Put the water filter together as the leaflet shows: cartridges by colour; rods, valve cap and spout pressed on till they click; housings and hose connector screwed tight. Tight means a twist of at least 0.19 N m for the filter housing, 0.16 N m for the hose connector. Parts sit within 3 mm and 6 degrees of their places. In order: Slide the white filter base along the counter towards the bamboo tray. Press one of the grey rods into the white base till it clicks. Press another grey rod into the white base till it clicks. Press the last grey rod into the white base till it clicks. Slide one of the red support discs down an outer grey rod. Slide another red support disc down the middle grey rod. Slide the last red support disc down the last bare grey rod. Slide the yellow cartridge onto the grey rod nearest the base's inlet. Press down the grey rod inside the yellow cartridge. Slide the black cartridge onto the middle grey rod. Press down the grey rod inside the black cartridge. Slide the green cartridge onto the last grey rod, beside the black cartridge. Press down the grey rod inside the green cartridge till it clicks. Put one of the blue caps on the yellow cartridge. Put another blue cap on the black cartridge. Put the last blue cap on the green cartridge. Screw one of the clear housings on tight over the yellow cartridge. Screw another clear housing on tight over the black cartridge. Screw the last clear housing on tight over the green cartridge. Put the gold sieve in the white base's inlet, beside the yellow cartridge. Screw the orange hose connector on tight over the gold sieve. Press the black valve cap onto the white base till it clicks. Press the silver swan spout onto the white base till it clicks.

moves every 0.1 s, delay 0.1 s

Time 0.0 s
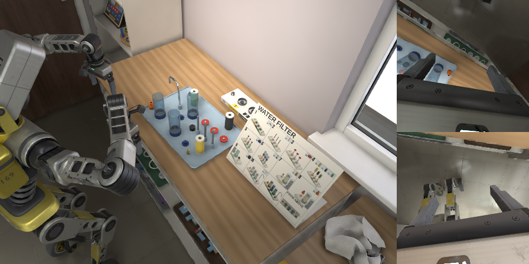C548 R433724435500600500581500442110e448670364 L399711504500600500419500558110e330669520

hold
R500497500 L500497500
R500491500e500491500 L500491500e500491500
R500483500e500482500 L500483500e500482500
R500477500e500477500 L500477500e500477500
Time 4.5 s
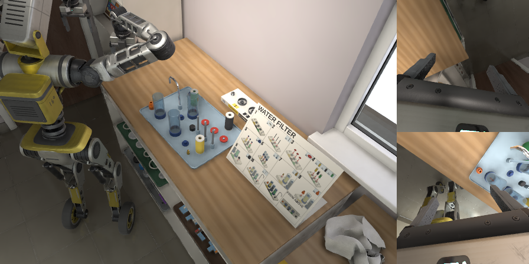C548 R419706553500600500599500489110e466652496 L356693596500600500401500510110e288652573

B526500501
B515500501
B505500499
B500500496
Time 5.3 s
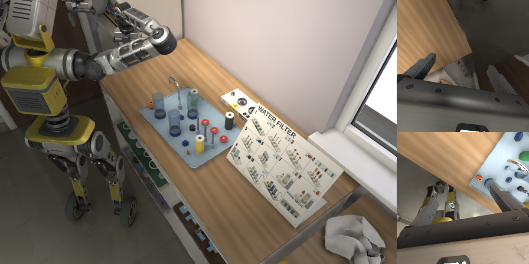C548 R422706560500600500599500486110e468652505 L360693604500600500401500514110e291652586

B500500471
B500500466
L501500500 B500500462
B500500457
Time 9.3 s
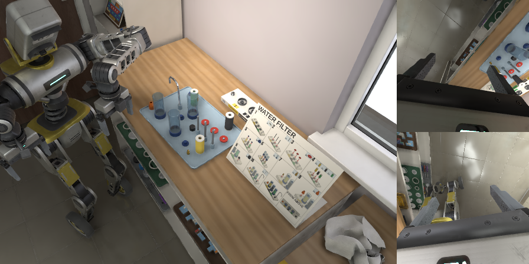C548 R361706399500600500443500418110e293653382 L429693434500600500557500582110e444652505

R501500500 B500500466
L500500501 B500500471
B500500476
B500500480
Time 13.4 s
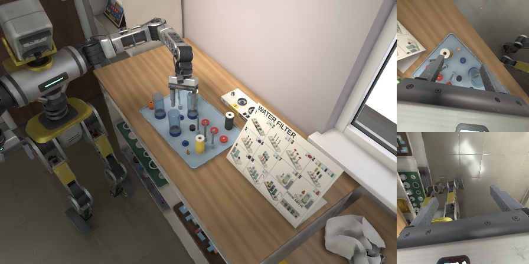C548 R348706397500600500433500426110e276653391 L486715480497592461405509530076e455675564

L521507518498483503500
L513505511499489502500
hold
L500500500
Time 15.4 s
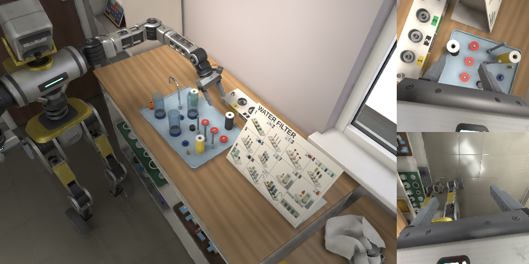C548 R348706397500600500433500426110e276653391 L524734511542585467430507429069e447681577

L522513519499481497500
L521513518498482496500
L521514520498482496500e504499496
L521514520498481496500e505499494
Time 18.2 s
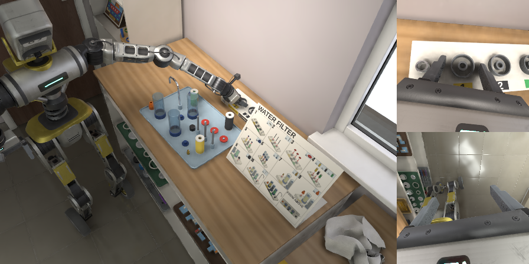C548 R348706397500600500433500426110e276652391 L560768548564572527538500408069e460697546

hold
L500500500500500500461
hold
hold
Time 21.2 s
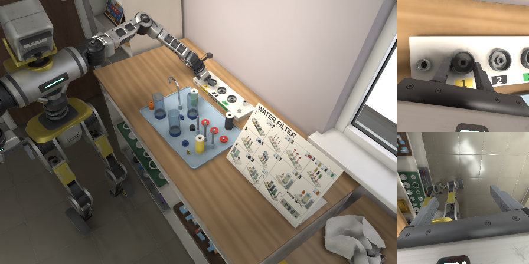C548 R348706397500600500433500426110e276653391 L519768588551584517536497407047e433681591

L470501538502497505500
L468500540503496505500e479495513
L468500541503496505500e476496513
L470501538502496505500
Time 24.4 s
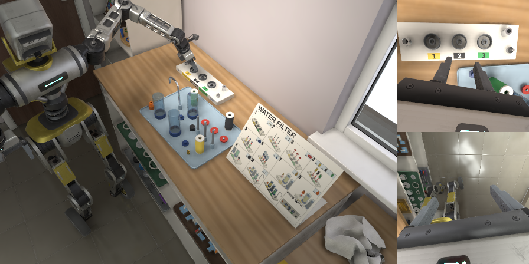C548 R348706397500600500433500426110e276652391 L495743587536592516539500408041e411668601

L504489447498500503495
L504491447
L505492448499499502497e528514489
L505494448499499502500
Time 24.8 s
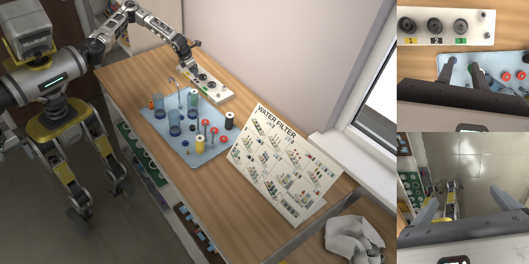C548 R348706397500600500433500426110e276653391 L497738564533593514540500408033e420670597

L505495447499500502497
L504498447499500503500
L504499447
L504501447499500502500
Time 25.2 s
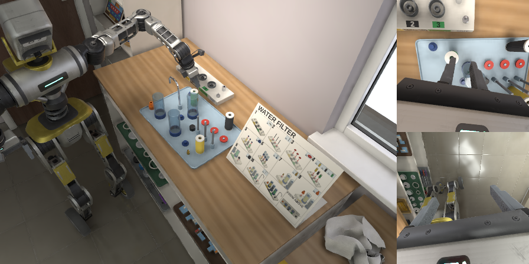C548 R348706397500600500433500426110e276653391 L499737541529595513540500409030e434677590

L504503447499499502500
L504505447499499502500
L505507447499500502497
L504508449499500502500
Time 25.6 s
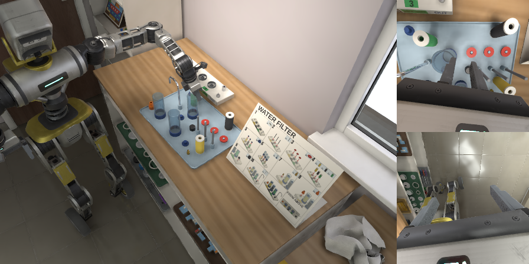C548 R348706397500600500433500426110e276653391 L501738518526596512541500409030e448685576

L504508453499500501500
L503507464499500501500
L502505476
L501502489
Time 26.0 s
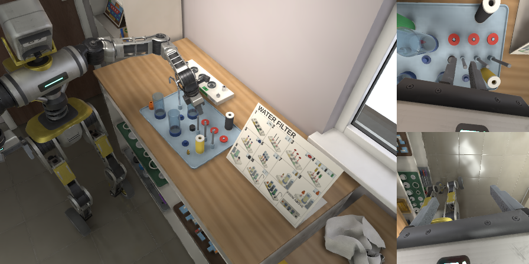C548 R348706397500600500433500426110e276653391 L502741500524597511541500409027e457691560

L500501497
hold
hold
L498505500
L496511499
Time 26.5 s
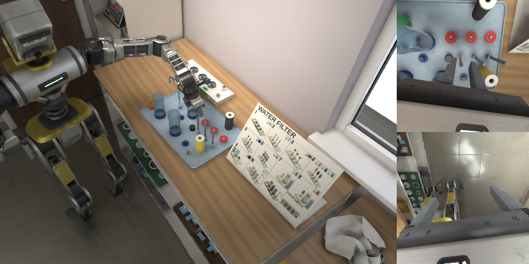C548 R348706397500600500433500426110e276653391 L502742498524596511541500409027e458692557

L497518500
L499522500
L500521500e500503499
L500516500e500501500
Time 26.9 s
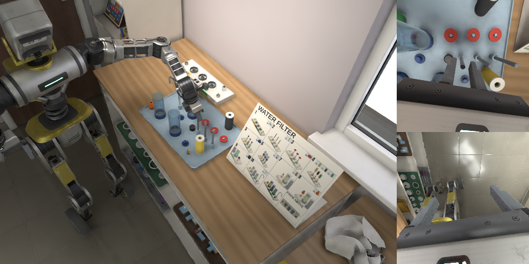C548 R348706397500600500433500426110e276653391 L501750498524596511541500409027e458694557

L500509500
L500505500
hold
L500501500
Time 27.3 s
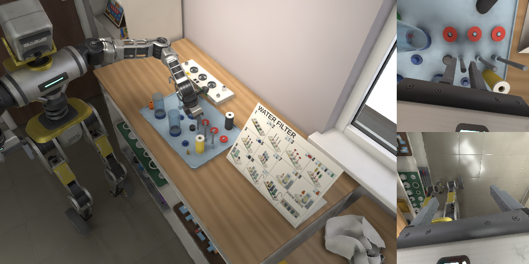C548 R348706397500600500433500426110e276653391 L501754498524596511541500409027e458694557

L500500500500500500473
hold
hold
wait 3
L500493500
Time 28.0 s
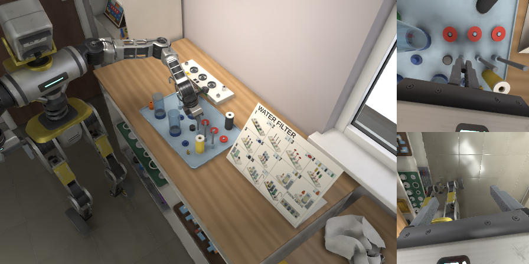C548 R348706397500600500433500426110e276653391 L501754498524596511541500409009e458694557

L500486500
L500480500
L500477502
L502474510
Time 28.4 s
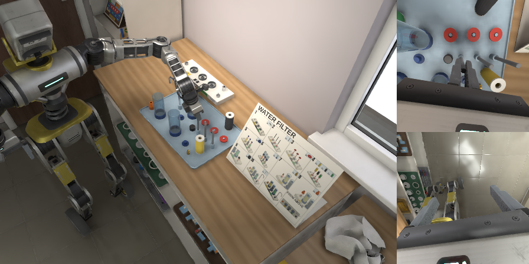C548 R348706397500600500433500426110e276653391 L501749498524596511541500409009e458693558

L505475521
L509483535
L511494546
L512500551
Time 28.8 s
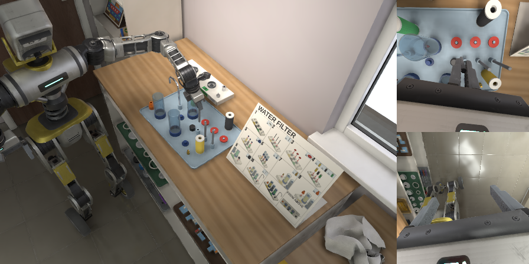C548 R348706397500600500433500426110e276653391 L503739507524596511541500409009e455689564

L512500552
L510500552
L507500552
L503500552
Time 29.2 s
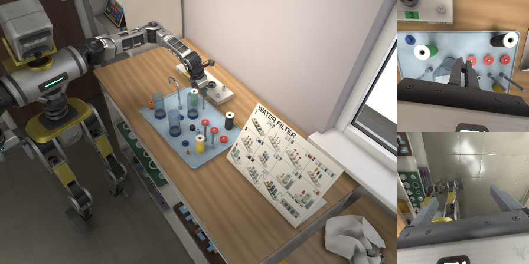C548 R348706397500600500433500426110e276653391 L508739529524597511541500409009e447684577

L500500552
L497500552
L494499552
L491499552
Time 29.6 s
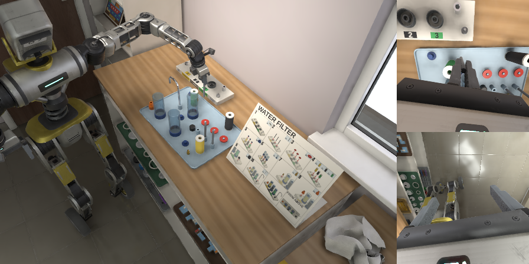C548 R348706397500600500433500426110e276653391 L509739552524597511541500409009e437678588

L489500552e473488517
L489500552e474492515
L489500552
L489500552
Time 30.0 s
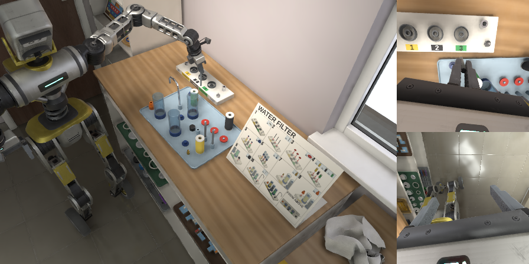C548 R348706397500600500433500426110e276653391 L505739575524596511541500409009e425673595

L489499552
L489499552
L489500551e485500506
L490500549e489504505
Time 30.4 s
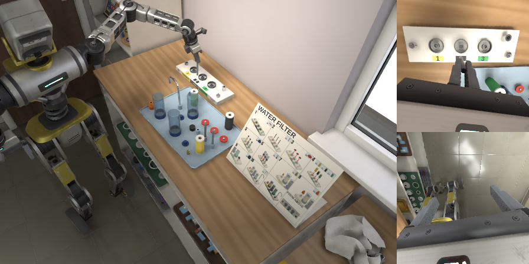C548 R348706397500600500433500426110e276653391 L500739598524597511541500409009e417669599

L491501544
L493506529
L497509514
L500507504
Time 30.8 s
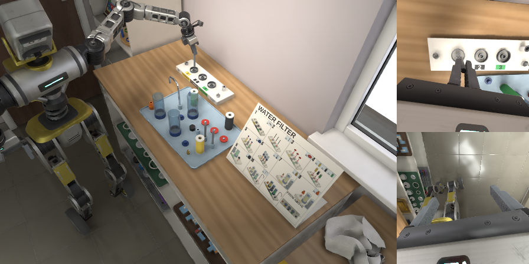C548 R348706397500600500433500426110e276653391 L496740615524597510541499409009e413671600

hold
hold
hold
L499505501
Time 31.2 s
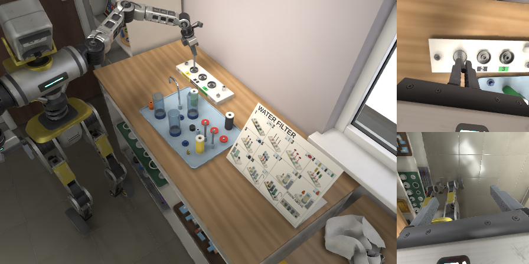C548 R348706397500600500433500426110e276653391 L496741616524597511541500409009e413671600

L498509502
L498511501
L499510500
L500510500
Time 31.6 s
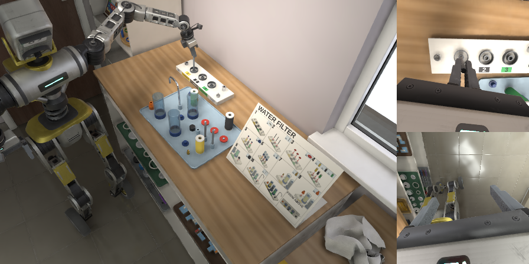C548 R348706397500600500433500426110e276653391 L495745617524597511541500409009e413672600

L501510500
L501510500
L501510500
L500505500
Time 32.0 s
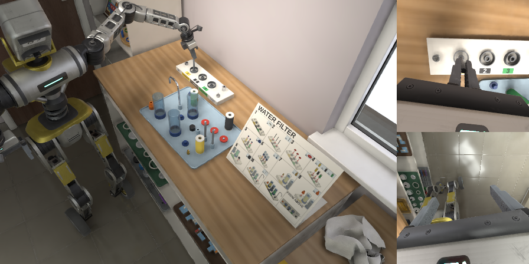C548 R348706397500600500433500426110e276653391 L495747617524596511541500409009e414672600

L499498500
L499497500
hold
hold
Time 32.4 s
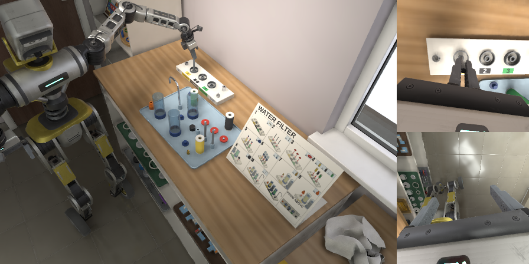C548 R348706397500600500433500426110e276653391 L495747617524596511541500409009e414672600

hold
L499499500
L499501500500500500515
hold
hold
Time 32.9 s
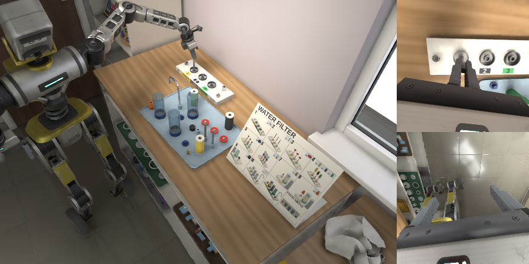C548 R348706397500600500433500426110e276653391 L495747617524596511541500409011e414672600

hold
L501499499
L500492500
L500485500e496498501
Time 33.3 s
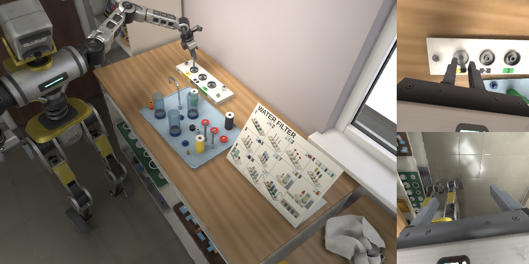C548 R348706397500600500433500426110e276653391 L495747617524596511541500409024e414672600

L500478500e495499502
L500473498
L501470490
L502472479
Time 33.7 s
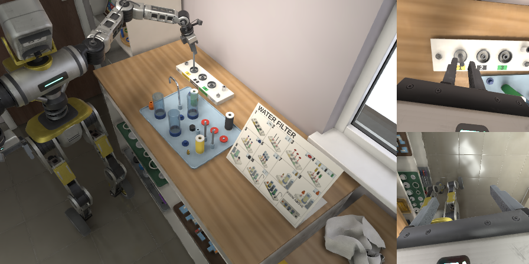C548 R348706397500600500433500426110e276652391 L495737616524596511541500409024e412671601

L504481465
L506491454
L507496448
L506497448e512502496
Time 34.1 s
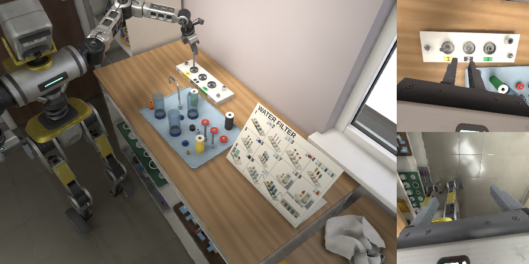C548 R348706397500600500433500426110e276652391 L497730600524596511541500409024e412667600

L506496448
L506496448499500500503
L506497448
L506498448500500501500
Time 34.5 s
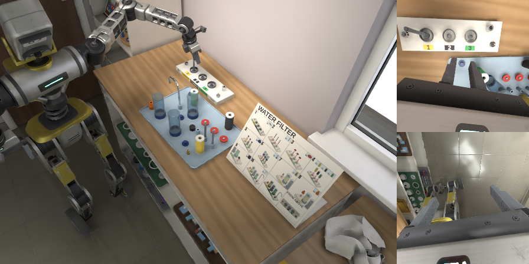C548 R348706397500600500433500426110e276653391 L500728577524596511541500409027e418668598

L506499448
L506500449
L506501449
L506503449
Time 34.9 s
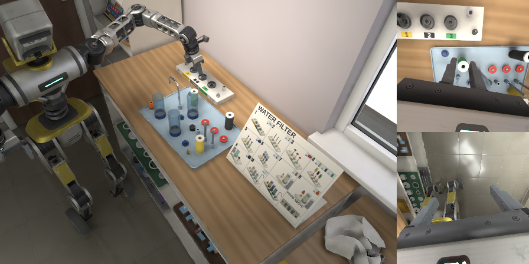C548 R348706397500600500433500426110e276653391 L502727555523597511542500409027e430672592

L506505449
L506506450
L506507450
L506509450
